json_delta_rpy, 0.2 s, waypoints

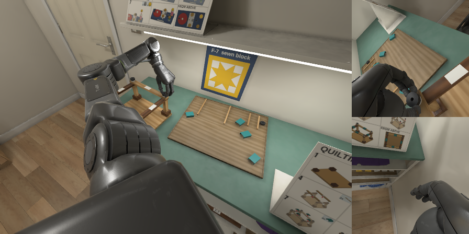R 277 -375 204, -25 4 -97, 95 -16 -26, 96, tips 15 -12 123, 21 106 124, 4 106 125, -13 107 122, -28 104 102. L 261 639 169, -2 6 -100, -35 93 6, 21, tips 15 -29 124, 24 -65 125, 6 -66 125, -10 -43 56, -22 -42 51. Base. Head 62 46. Camera 29 73 618, 32 61 -72, 88 -47 0

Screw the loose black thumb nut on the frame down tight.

{"right": {"position": {"x": -0.3, "y": -0.9, "z": -0.2}, "rotation": {"roll": -0.1, "pitch": -0.1, "yaw": 0.0}}, "left": {"rotation": {"roll": -2.8, "pitch": -1.2, "yaw": 26.9}, "grip": 0.24, "thumb": {"thumb_x": 0.4, "thumb_y": 0.0, "thumb_z": 0.1}, "index": {"index_x": -0.3, "index_y": -1.0, "index_z": 0.1}, "middle": {"middle_x": -0.1, "middle_y": -0.8, "middle_z": -0.2}, "ring": {"ring_x": -0.3, "ring_y": 0.6, "ring_z": 0.3}, "little": {"little_x": 0.4, "little_y": 0.0, "little_z": -0.1}}, "base": {"forward": 0.0, "left": 0.1, "turn_left": 0.0}}
